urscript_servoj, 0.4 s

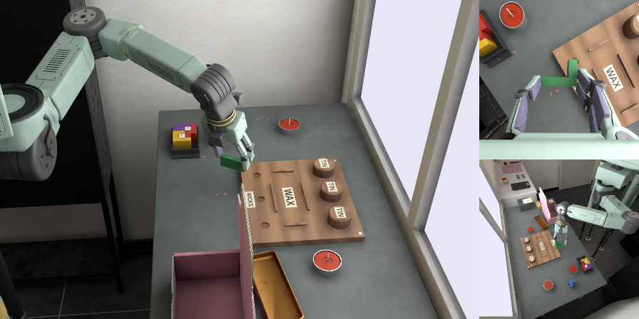R joints -59 101 85 126 98 93 -107, 673 21 857, 27 22 -94, 64 -77 1, 62. Torso joints 607. Base. Camera 237 -954 1672, 33 72 -61, 91 -42 0
servoj([-1.0375, 1.7618, 1.4859, 2.2066, 1.7072, 1.6238, -1.8696])
rq_move(122)
set_torso([0.607])
set_base([0.000, 0.000, 0.0000])

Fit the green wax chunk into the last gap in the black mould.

servoj([-1.2830, 1.7493, 1.4706, 2.2490, 1.7000, 1.6580, -1.9365])
rq_move(139)
set_torso([0.606])
set_base([0.000, 0.000, 0.0001])
